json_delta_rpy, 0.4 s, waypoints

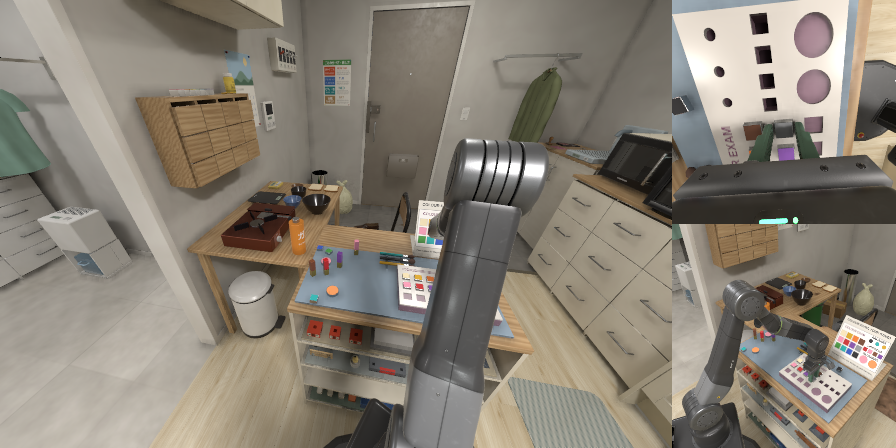R 549 60 60, 0 0 -100, -91 -42 0, 31. Base. Camera -95 53 639, 69 50 -52, 58 -81 0

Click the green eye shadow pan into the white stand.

{"arm": {"position": {"x": -2.3, "y": 37.2, "z": 18.8}, "rotation": {"roll": 0.3, "pitch": 0.0, "yaw": -0.3}}, "base": {"forward": 0.5, "left": 0.4, "turn_left": 0.0}}
